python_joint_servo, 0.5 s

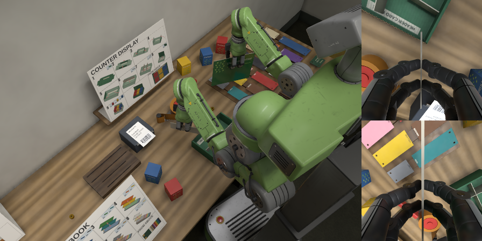R joints -6 -3 81 35 120 148 -38, 541 -153 230, 0 0 -100, -96 29 0, 0, tips 18 -4 146, 18 7 145, -18 6 146, -18 -5 146. L joints -2 -41 91 54 47 -131 2, 429 185 145, 0 1 -100, -66 75 0, 0, tips 18 5 146, 18 -7 146, -18 -6 146, -18 5 146. Torso joints 778. Base. Camera -158 577 1272, 46 -29 -84, -55 -84 -1
right.servo_j([-0.099, -0.044, 1.410, 0.605, 2.092, 2.578, -0.659])
right.gripper.move(0.000)
right.move_thumb(0.018, -0.004, 0.146)
right.move_index(0.018, 0.007, 0.145)
right.move_middle(-0.018, 0.006, 0.146)
right.move_ring(-0.018, -0.005, 0.146)
left.servo_j([-0.041, -0.718, 1.594, 0.943, 0.829, -2.291, 0.027])
left.gripper.move(0.000)
left.move_thumb(0.018, 0.005, 0.146)
left.move_index(0.018, -0.007, 0.146)
left.move_middle(-0.018, -0.006, 0.146)
left.move_ring(-0.018, 0.005, 0.146)
torso.move(0.778)
base.move(0.000, 0.000, 0.000)

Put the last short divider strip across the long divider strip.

right.servo_j([-0.098, -0.041, 1.407, 0.604, 2.094, 2.577, -0.658])
right.move_thumb(0.018, 0.018, 0.133)
right.move_index(0.018, -0.024, 0.125)
right.move_middle(-0.018, -0.023, 0.129)
right.move_ring(-0.018, 0.022, 0.130)
left.servo_j([-0.361, -0.967, 1.588, 1.157, 0.793, -2.229, -0.050])
left.move_thumb(0.018, -0.016, 0.134)
left.move_index(0.018, 0.024, 0.127)
left.move_middle(-0.018, 0.021, 0.128)
left.move_ring(-0.018, -0.025, 0.127)
